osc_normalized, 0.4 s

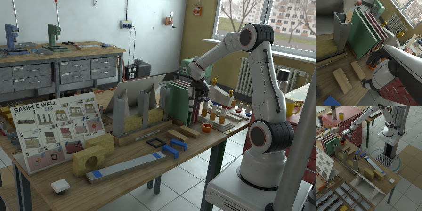R 588 -347 193, -6 9 -99, 37 -92 -11, 63, tips 21 25 177, 34 108 178, 9 109 178, -14 57 94, -30 55 85. Base. Camera -141 936 759, 56 -74 -36, -77 -63 9

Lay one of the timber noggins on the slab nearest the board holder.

[0.057, -0.129, -0.433, -0.090, -0.057, -0.455, 0.08, 0.000, 0.000, 0.000, 0.000, 0.000, 0.000, 0.000, 0.000, 0.000, 0.000, 0.000, 0.000, 0.000, 0.000, 0.000, 0.000, 0.000, 0.000]
